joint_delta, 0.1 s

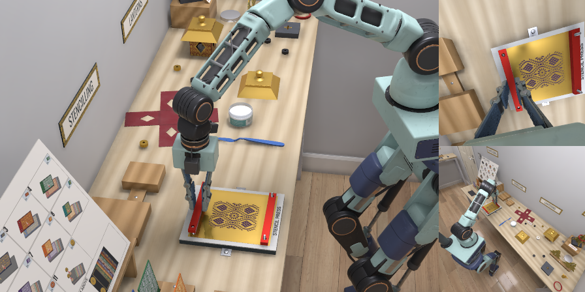R joints 5 58 37 73 -35 60 -34, 621 160 52, 0 0 -100, -94 34 0, 17. Torso joints 357. Base. Camera 739 1319 1157, -11 -77 -63, -99 17 -3

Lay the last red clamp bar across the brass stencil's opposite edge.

R499504498501498494501492 B500500500
